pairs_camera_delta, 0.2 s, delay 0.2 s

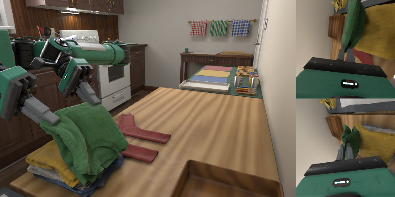R -207 49 434, 80 60 4, -54 68 50, 7. L -147 12 550, 62 72 -31, -54 68 50, 8. Base. Camera 352, -1 -95 -32

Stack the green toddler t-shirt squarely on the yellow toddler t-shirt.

R: position x=-19 y=+23 z=+17 rotation rx=+0.9 ry=-0.4 rz=+1.1 grip=-3 | L: position x=-20 y=+23 z=+17 rotation rx=+0.6 ry=-0.4 rz=+1.1 grip=-1 | base forward=+0 left=+0 turn_left=+0.0
